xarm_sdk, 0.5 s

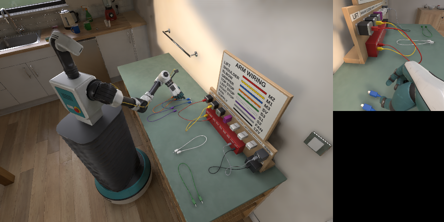R 518 -438 83, 38 -46 -81, -77 -64 0, 14, tips 15 26 124, 15 68 125, 6 43 74, -10 40 66, -22 39 59. Base. Camera -481 -854 1039, 60 35 -72, 45 -89 -6
arm.set_servo_cartesian([517.6, -437.6, 82.5, -179.9, -36.2, -50.7])
arm.set_gripper_position(127)
arm.move_thumb(14.5, 26.1, 124.2)
arm.move_index(15.2, 67.8, 125.5)
arm.move_middle(6.4, 43.1, 74.1)
arm.move_ring(-10.1, 40.0, 65.7)
arm.move_little(-21.7, 39.4, 59.4)
base.move(0.0, 0.0, 0.0)

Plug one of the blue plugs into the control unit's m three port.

arm.set_servo_cartesian([534.7, -475.0, 41.4, -179.9, -36.2, -50.7])
arm.set_gripper_position(131)
arm.move_thumb(14.7, 26.8, 124.3)
arm.move_index(15.1, 67.5, 125.4)
arm.move_middle(6.3, 43.2, 74.3)
arm.move_ring(-10.1, 39.9, 65.6)
arm.move_little(-21.5, 39.3, 59.6)
